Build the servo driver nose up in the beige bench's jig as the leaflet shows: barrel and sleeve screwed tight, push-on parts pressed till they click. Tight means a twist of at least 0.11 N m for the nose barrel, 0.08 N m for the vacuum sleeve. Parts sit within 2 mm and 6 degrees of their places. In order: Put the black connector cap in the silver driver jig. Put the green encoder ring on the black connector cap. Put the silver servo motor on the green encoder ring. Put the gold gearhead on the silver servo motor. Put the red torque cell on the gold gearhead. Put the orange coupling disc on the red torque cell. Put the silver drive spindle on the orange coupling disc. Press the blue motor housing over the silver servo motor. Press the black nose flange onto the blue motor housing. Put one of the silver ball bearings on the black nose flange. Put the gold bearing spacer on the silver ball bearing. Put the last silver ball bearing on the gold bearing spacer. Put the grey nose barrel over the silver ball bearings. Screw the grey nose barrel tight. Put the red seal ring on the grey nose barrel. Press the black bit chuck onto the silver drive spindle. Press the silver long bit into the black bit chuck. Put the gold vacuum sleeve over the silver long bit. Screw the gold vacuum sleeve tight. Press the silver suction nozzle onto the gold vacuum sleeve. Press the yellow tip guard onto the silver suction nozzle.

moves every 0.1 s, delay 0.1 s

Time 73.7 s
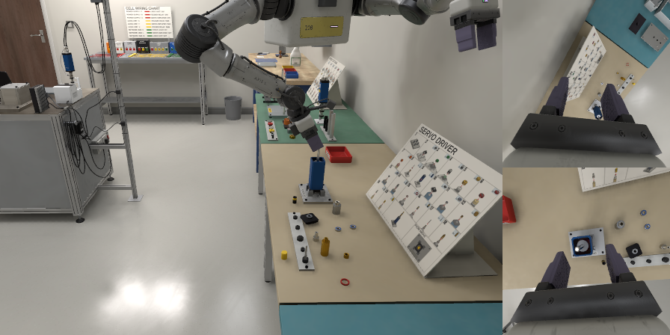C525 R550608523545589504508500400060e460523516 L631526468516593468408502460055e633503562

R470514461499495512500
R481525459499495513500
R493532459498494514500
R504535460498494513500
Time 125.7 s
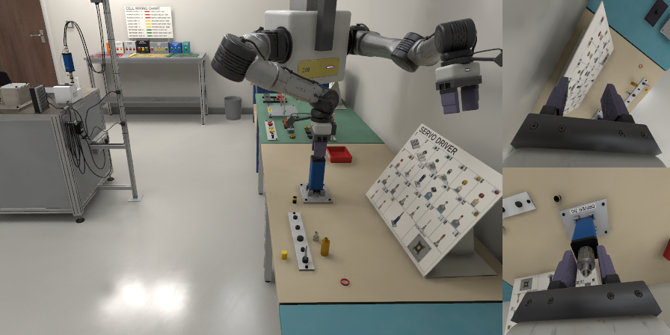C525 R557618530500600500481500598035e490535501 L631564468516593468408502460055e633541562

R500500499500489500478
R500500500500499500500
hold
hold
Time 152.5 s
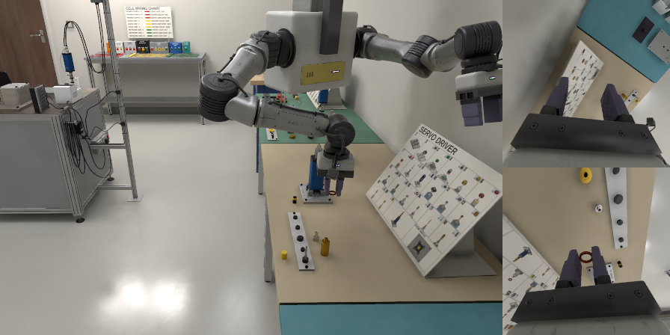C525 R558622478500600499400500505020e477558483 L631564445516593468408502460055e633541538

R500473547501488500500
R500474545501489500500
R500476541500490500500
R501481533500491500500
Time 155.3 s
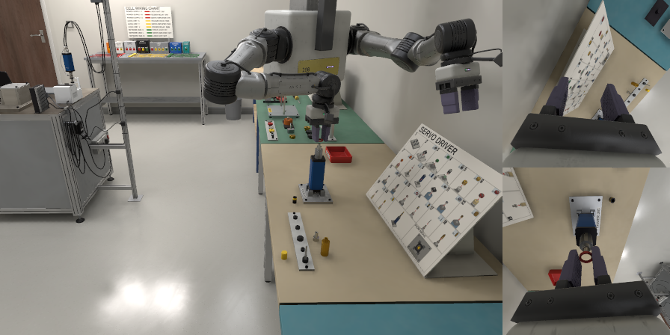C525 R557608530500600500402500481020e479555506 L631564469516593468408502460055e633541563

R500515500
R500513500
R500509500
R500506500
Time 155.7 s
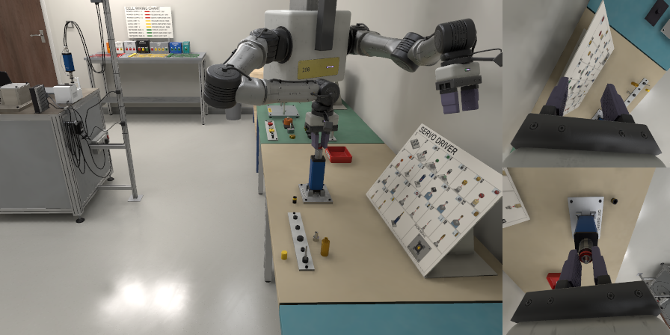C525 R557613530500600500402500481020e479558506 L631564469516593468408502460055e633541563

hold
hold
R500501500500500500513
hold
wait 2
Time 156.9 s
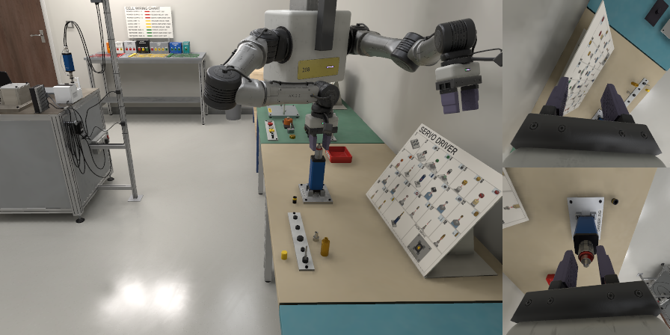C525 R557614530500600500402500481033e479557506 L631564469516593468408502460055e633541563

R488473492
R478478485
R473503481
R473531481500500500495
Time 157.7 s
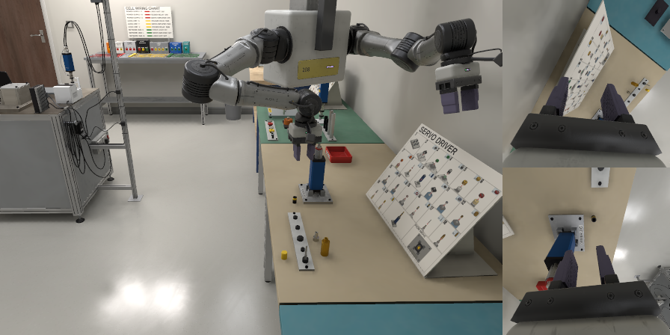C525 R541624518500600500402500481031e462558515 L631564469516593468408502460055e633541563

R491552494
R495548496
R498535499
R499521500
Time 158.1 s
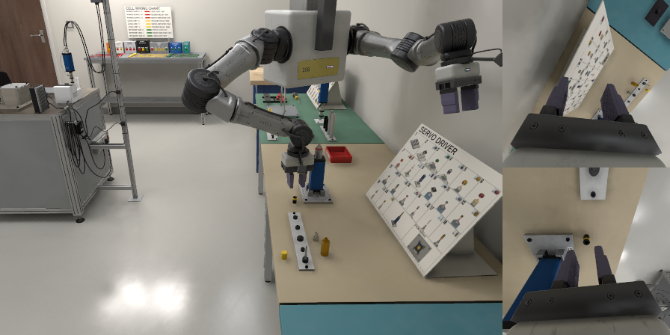C525 R537646516500600500402500481028e464565515 L631564469516593468408502460055e633541563

R500510500
hold
hold
hold
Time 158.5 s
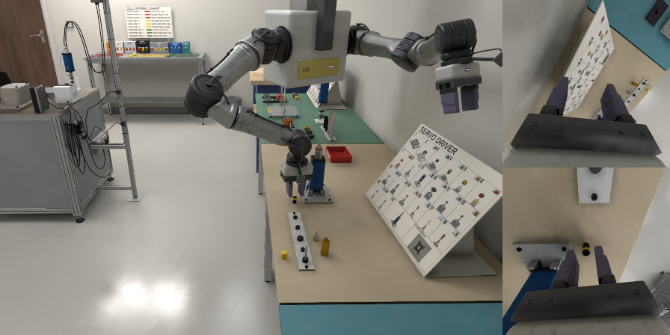C525 R537650516500600500402500481028e464567515 L631564469516593468408502460055e633541563

hold
R500503500
R500507500
R500511501
R500513501
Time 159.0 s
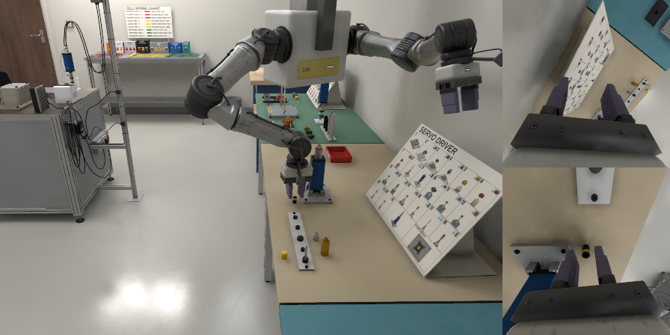C525 R537653516500600500402500481028e465568515 L631564469516593468408502460055e633541563

R500511500
R500507499
R500503500
hold
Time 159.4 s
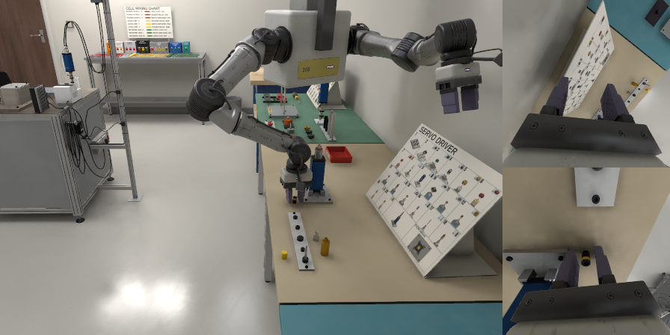C525 R537656516500600500402500481028e466570516 L631564469516593468408502460055e633541563

hold
R500500500500500500471
hold
hold
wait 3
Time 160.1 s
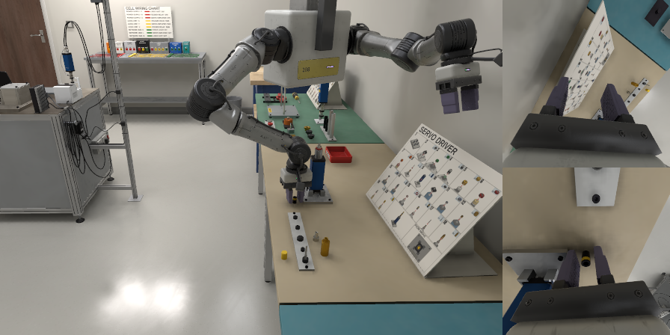C525 R537656516500600500402500481017e466570516 L631564469516593468408502460055e633541563

hold
hold
hold
hold
R500490500
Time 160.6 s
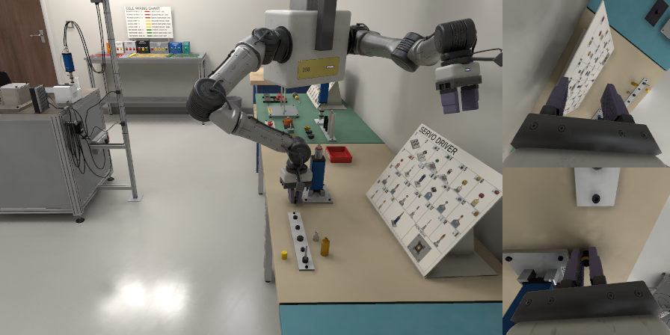C525 R537656516500600500402500481012e466570516 L631564469516593468408502460055e633541563

R500479500
R500465500500498500500e492481498
R501454500500496500500
R503449502500494500500
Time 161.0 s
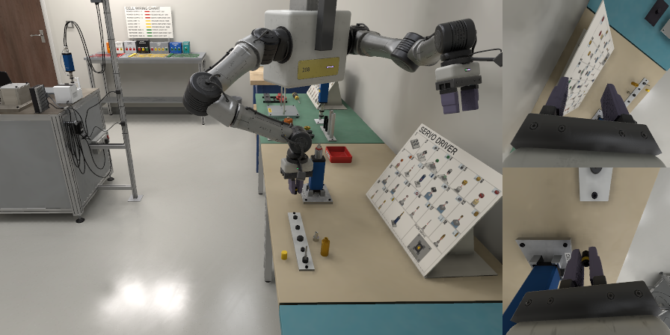C525 R538642516500600499402500478012e463563515 L631564469516593468408502460055e633541563

R507449505501491500500
R512451509501490500500
R516452511500490501500
R520454514500489501500
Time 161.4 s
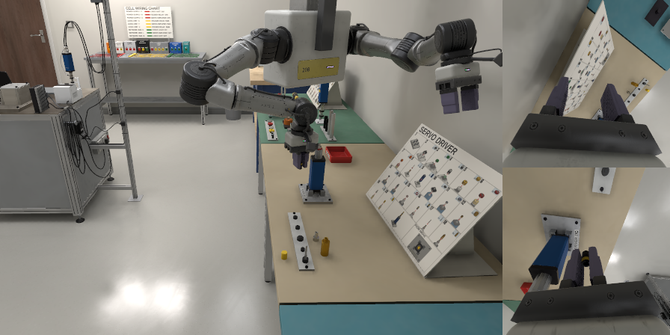C525 R541622519500600500406500466012e461557515 L631564469516593468408502460055e633541563

R524458516500489500500e523485485
R528468519500490500500e531490483
R528478520501491500500e534498485
R522492516501494500500e526502489
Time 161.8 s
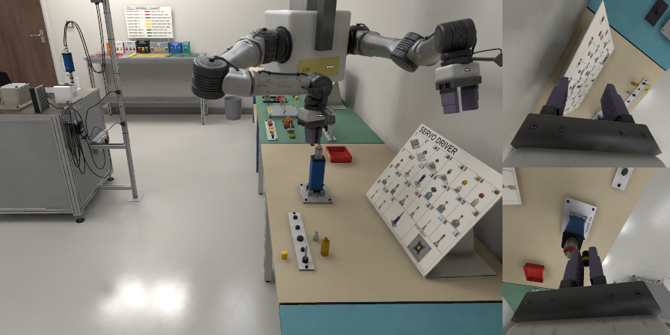C525 R553605527500600500413500450012e474552507 L631564469516593468408502460055e633541563

R513501509e518503494
R505503504e506501497
Re500499499
hold
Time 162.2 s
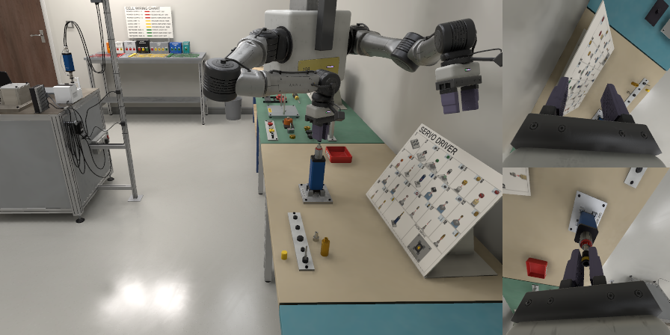C525 R557605530500600500414500449012e479552505 L631564469516593468408502460055e633541563

hold
R500503499
R500506499
R500508500
R500509500
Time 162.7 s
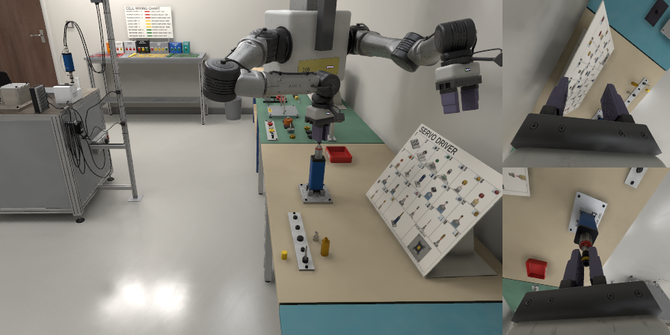C525 R557607530500600500414500449012e479553505 L631564469516593468408502460055e633541563

R500509501
R499508501
R499508501
R499509502
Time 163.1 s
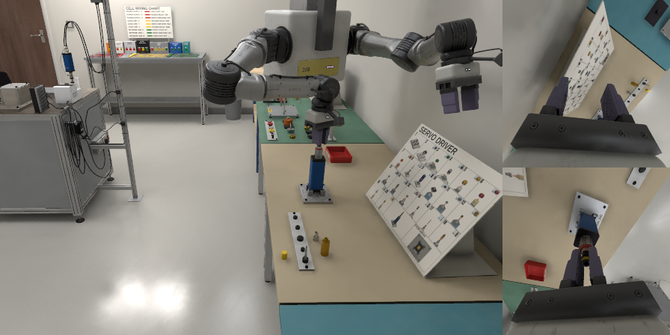C525 R557609530500600500414500449012e479555506 L631564469516593468408502460055e633541563

R499508502
hold
hold
hold
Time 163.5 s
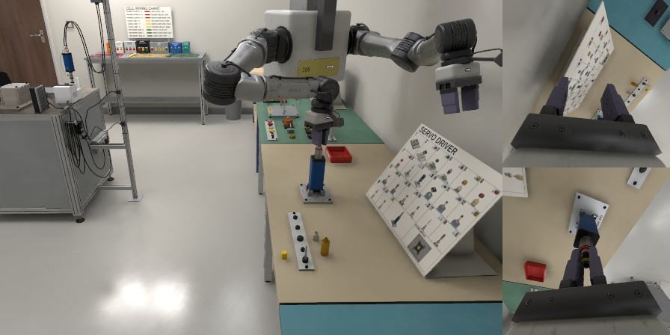C525 R557610530500600500414500449012e479555506 L631564469516593468408502460055e633541563

R499504501
R499503500500500500513
R499502500
hold
R500502500
hold
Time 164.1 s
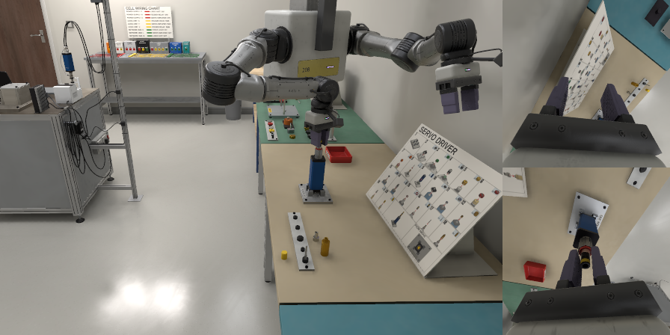C525 R556611530500600500414500449025e479555506 L631564469516593468408502460055e633541563

hold
hold
hold
R500489500
R499477497
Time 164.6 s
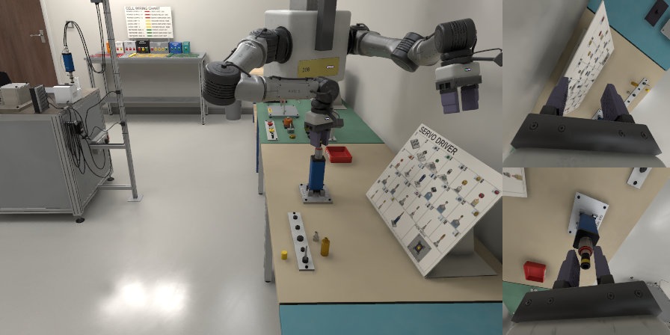C525 R557609530500600500414500449025e479554506 L631564469516593468408502460055e633541563

R496469485
R493469471
R491482458
R489497449501500501496
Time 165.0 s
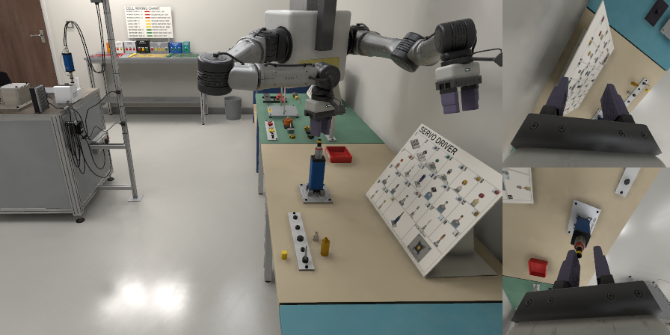C525 R554598518500600500414500449025e473548507 L631564469516593468408502460055e633541563

R488506446
R487509446
R487512447499500500500
R488516448e500499500
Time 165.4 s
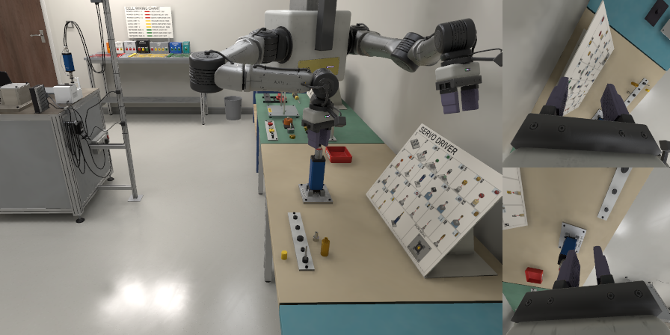C525 R549601495500600501414500449021e469548509 L631564469516593468408502460055e633541563

R489520448e505503498
R489522449e508508497
R489527451e511509496
R489530453
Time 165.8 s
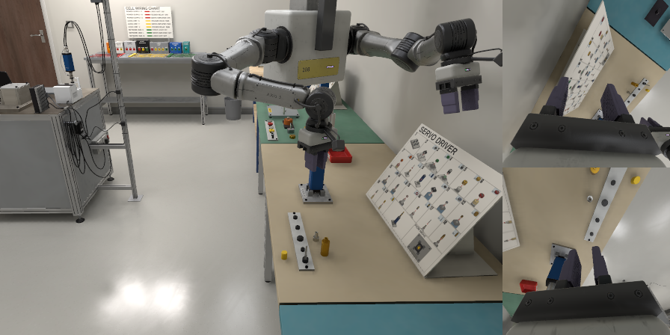C525 R544610472500600501414500449021e472550508 L631564469516593468408502460055e633541563

R490532454
R490533455
R490534455
R491534457
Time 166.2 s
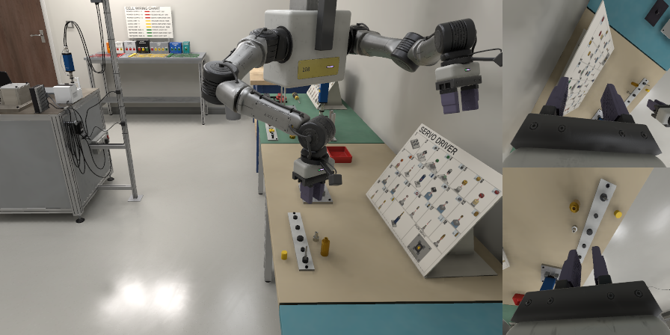C525 R539624452500600501414500449021e481557505 L631564469516593468408502460055e633541563

R492536461
R494536468
R497530481
R499521493
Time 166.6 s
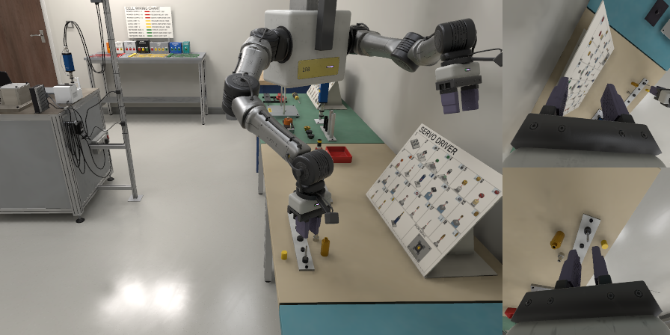C525 R536638439500600501414501449021e495565504 L631564469516593468408502460055e633541563

R499511498
hold
hold
hold
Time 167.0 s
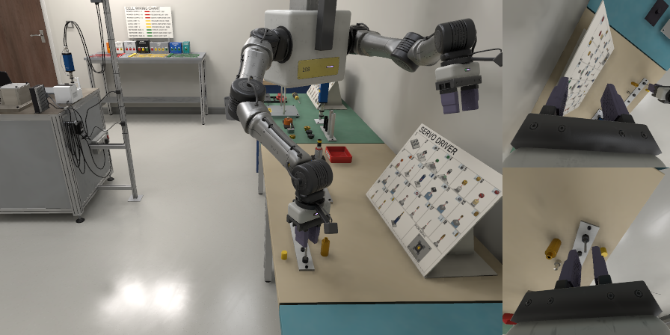C525 R536641438500600500414500449021e497567504 L631564469516593468408502460055e633541563

hold
R500506500
R500512500
R501517501
R501519501
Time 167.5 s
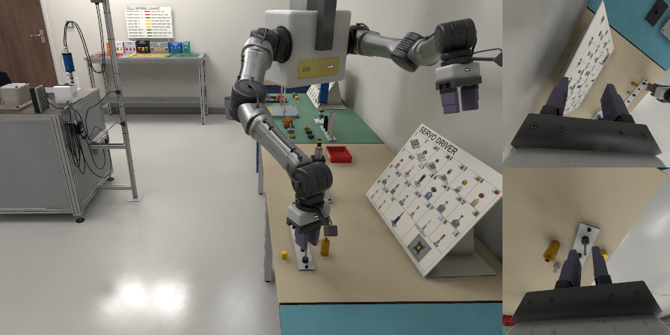C525 R536644438500600500414500449021e499569505 L631564469516593468408502460055e633541563

R501516500
R500511500
R500505499
hold
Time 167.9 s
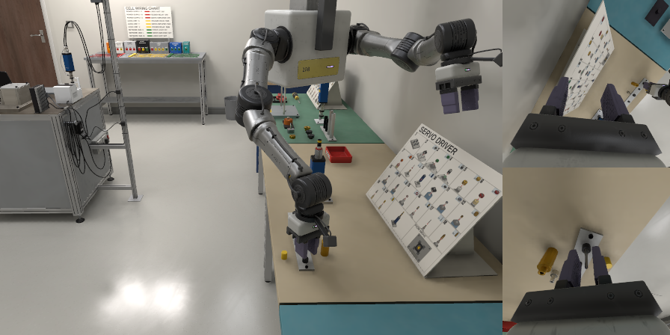C525 R536650438500600500414500449021e502572505 L631564469516593468408502460055e633541563

R500500500
R500500501500500500478
hold
hold
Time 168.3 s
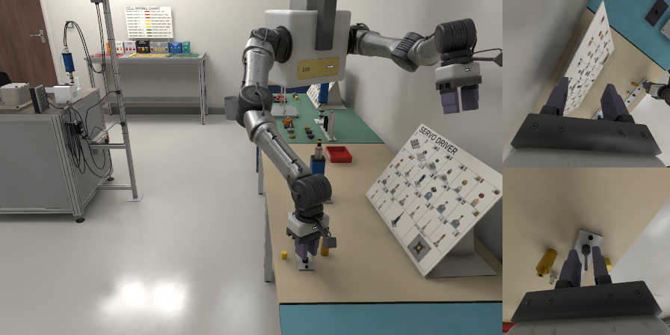C525 R536651438500600500414500449021e502572505 L631564469516593468408502460055e633541563

hold
hold
hold
hold
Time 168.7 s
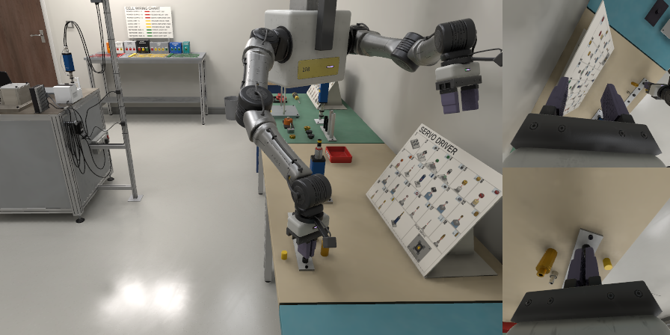C525 R536651438500600500414500449003e502572505 L631564469516593468408502460055e633541563

hold
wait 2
R500490500e494491497
R501478501
R502467510
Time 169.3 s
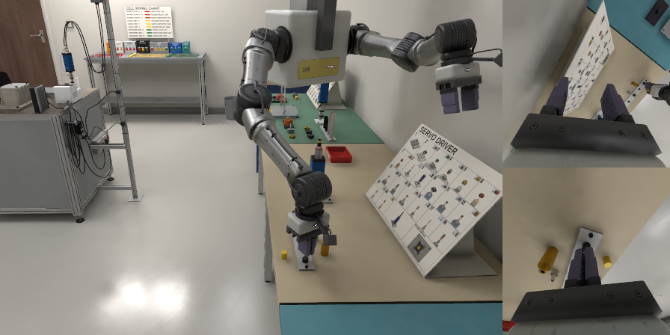C525 R536646438500600500414500449003e499569504 L631564469516593468408502460055e633541563

R505463524
R507467537
R510474545
R511477549e471483505
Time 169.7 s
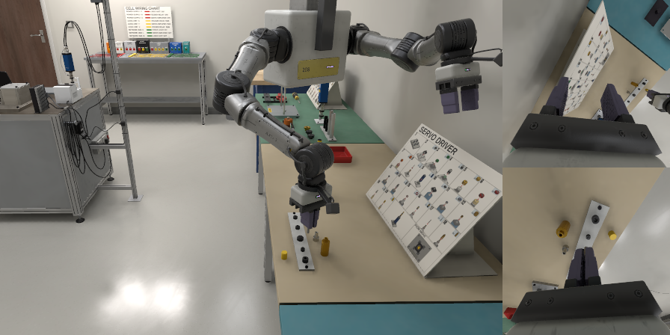C525 R539632453500600499414499449003e482560506 L631564469516593468408501460055e633541563

R512477549
R511478548
R511478548
R512477549
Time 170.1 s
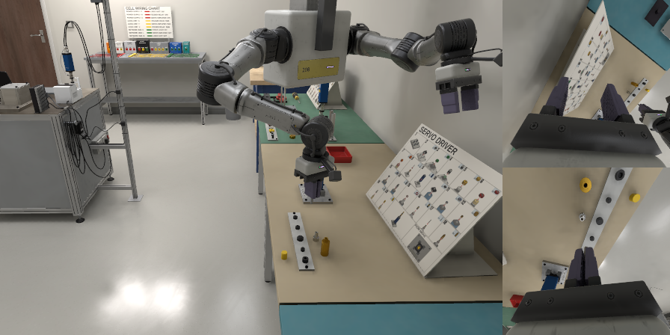C525 R544622474500600499414500449003e473555508 L631564469516593468408502460055e633541563

R512477548
R511478548
R511478548
R511477548
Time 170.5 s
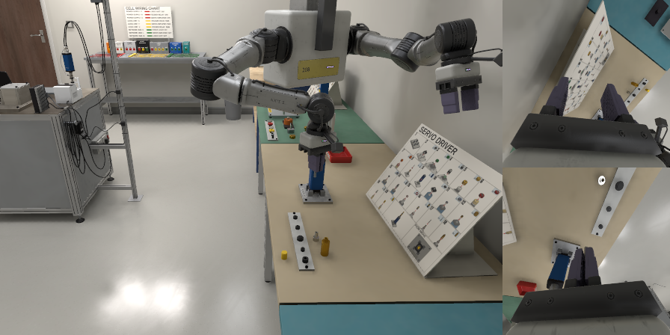C525 R549612495500600499414500449003e469552509 L631564469516593468408502460055e633541563

R512477548e504493497
R512477549e509493495
R512478548e513493493
R511480545
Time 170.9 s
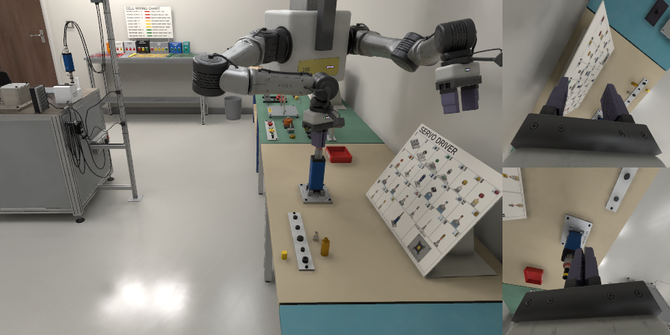C525 R553603514500600499414500449003e471550508 L631564469516593468408502460055e633541563

R510483541
R508491530
R505499518
hold
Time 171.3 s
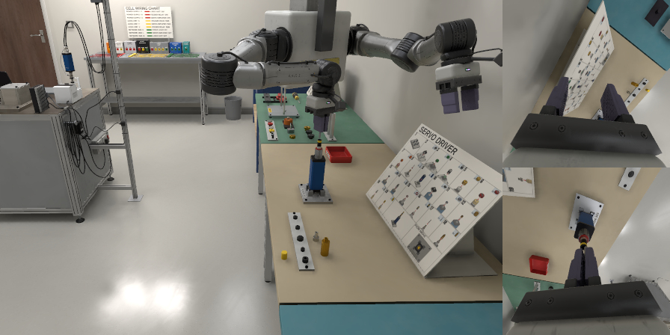C525 R556598530500600500414500449003e479549505 L631564469516593468408502460055e633541563

R500501502
hold
hold
R501503500
R501506500
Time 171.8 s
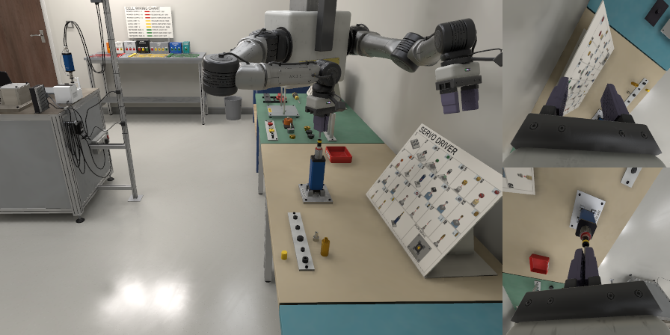C525 R557598530500600500414500449003e479549505 L631564469516593468408502460055e633541563

R501509500
R500511500
R499510500
R499508500
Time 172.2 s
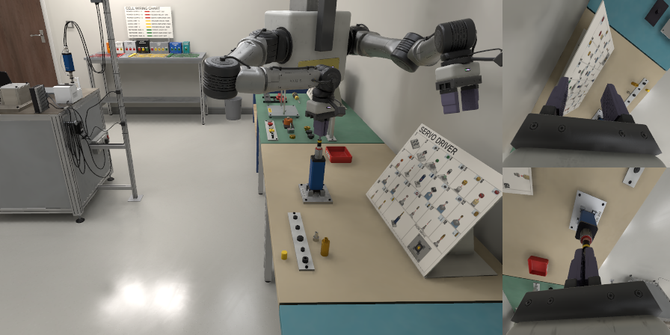C525 R557602530500600500414500449003e479551505 L631564469516593468408502460055e633541563

R499508501
R499509502
hold
R499507502
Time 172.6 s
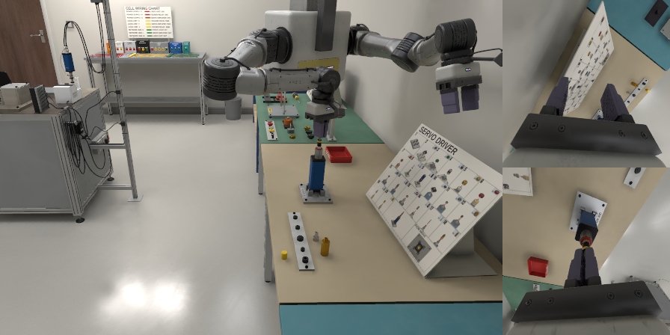C525 R557603530500600500414500449003e479552505 L631564469516593468408502460055e633541563

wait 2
R499504501
R500503500501500501519
R500502500
R500502500500500500500
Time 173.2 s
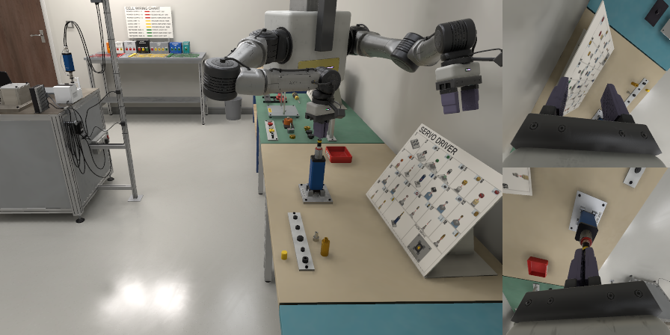C525 R557603530500600500414500449003e479552505 L631564469516593468408502460055e633541563

hold
hold
hold
R500500500
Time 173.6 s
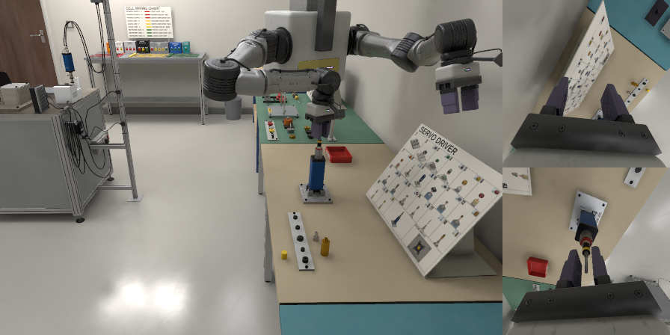C525 R557604530500600500414500449022e479552505 L631564469516593468408502460055e633541563

hold
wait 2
R500491500
R500480498500500500514
R503470489
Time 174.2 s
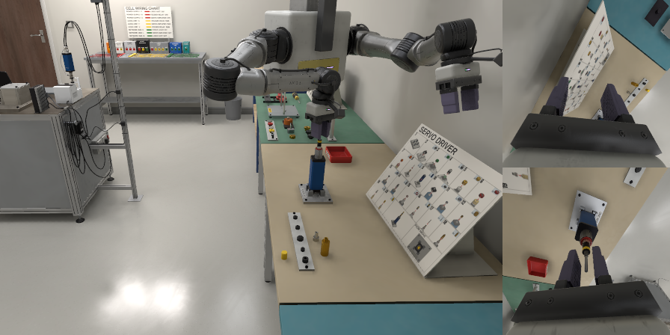C525 R557601530500600500414500449022e479550505 L631564469516593468408502460055e633541563

R506467478
R510479464
R513496454e505494498
R513505451
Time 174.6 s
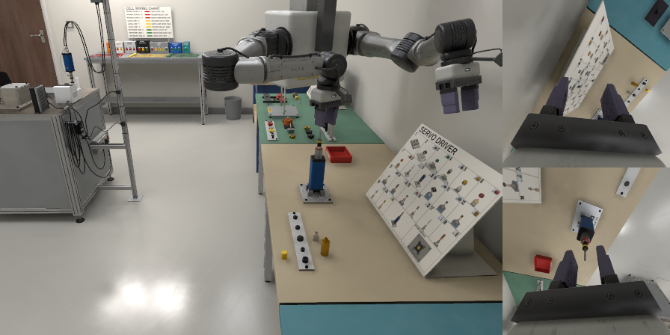C525 R560591518500600500414500449036e480545504 L631564469516593468408502460055e633541563

R512508450
R510512451
R506515451
R501519452
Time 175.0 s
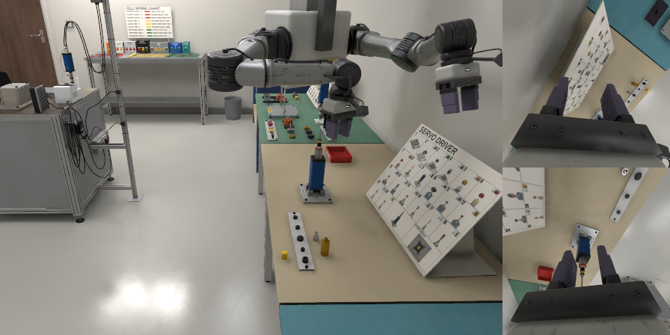C525 R565595496500600501414500449036e484547503 L631564469516593468408502460055e633541563

R497522453
R492526455e506507499
R488529458e503507500
R485531460
